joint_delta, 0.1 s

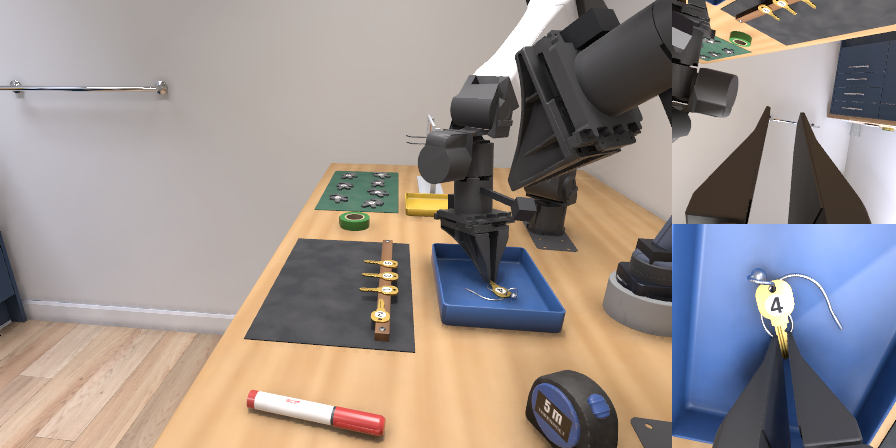R joints 49 3 127 46 81 109, 198 -37 22, -8 15 -99, 87 50 1, 7. L joints 39 -51 125 51 83 -4, 209 157 220, 56 -60 -57, 73 68 0, 21. Camera 304 579 328, 19 -91 -36, -98 -20 0

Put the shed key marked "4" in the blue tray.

R500500500500500500493
